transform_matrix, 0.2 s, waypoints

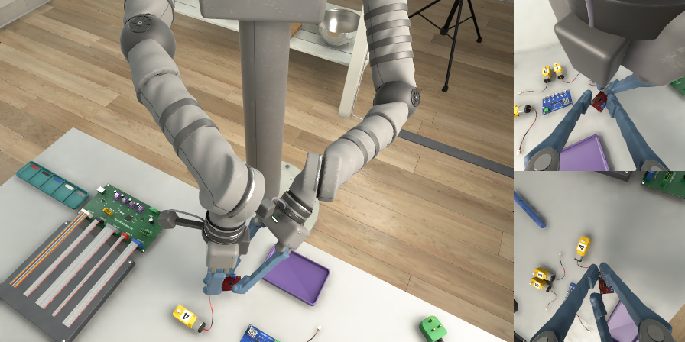R 722 -28 56, 24 -17 -96, -96 -17 -21, 3. L 705 12 58, 60 -57 -56, -76 -62 -18, 31. Camera 957 89 724, -61 -8 -79, -11 99 -1
right matrix: 0.129 -0.963 0.236 0.722 -0.970 -0.172 -0.172 -0.028 0.206 -0.206 -0.956 0.056; gripper: 0.003
left matrix: 0.246 -0.762 0.599 0.705 -0.535 -0.622 -0.572 0.012 0.808 -0.180 -0.561 0.058; gripper: 0.031

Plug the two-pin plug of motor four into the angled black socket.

right matrix: 0.132 -0.963 0.235 0.722 -0.970 -0.174 -0.170 -0.027 0.204 -0.205 -0.957 0.056; gripper: 0.013
left matrix: 0.247 -0.760 0.602 0.706 -0.535 -0.625 -0.569 0.012 0.808 -0.181 -0.560 0.058; gripper: 0.000
